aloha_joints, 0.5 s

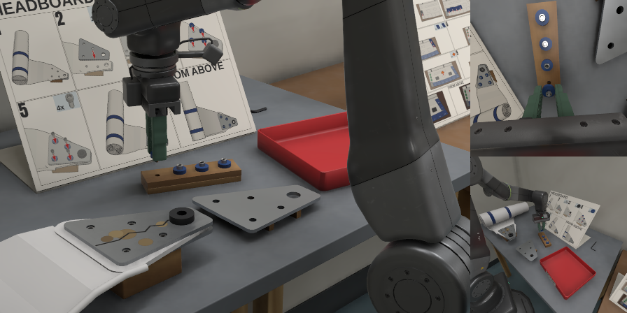R joints -28 24 84 0 71 -53, 494 162 64, 0 0 -100, -99 15 0, 20. Torso joints 319. Base. Camera -519 575 530, 81 -44 -40, -47 -88 1
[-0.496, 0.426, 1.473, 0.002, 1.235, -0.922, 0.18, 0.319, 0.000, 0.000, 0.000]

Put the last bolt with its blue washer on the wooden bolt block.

[-0.496, 0.460, 1.516, 0.002, 1.160, -0.922, 0.00, 0.319, 0.000, 0.000, 0.000]
